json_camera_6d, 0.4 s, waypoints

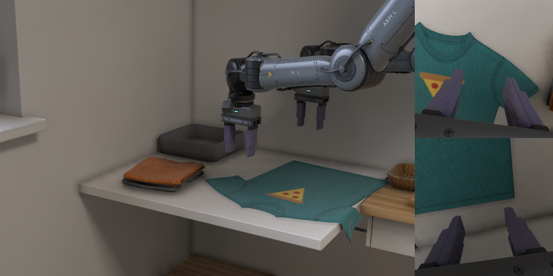R 320 -45 1975, -2 97 25, -79 -17 59, 56. L 87 30 1682, -1 97 26, -79 -17 58, 56. Base. Camera 603, 1 -97 -26
{"right": {"position": [0.320, -0.045, 1.975], "rotation": [-0.610, 0.192, -0.769, -0.792, -0.166, 0.587], "gripper": 0.056}, "left": {"position": [0.087, 0.030, 1.682], "rotation": [-0.608, 0.200, -0.768, -0.794, -0.169, 0.584], "gripper": 0.056}, "base": [0.000, 0.000, 0.000]}

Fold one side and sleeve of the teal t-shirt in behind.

{"right": {"position": [0.319, 0.040, 1.998], "rotation": [-0.610, 0.192, -0.769, -0.792, -0.167, 0.587], "gripper": 0.056}, "left": {"position": [0.087, 0.115, 1.704], "rotation": [-0.615, 0.191, -0.765, -0.789, -0.166, 0.592], "gripper": 0.056}, "base": [0.000, 0.000, 0.000]}
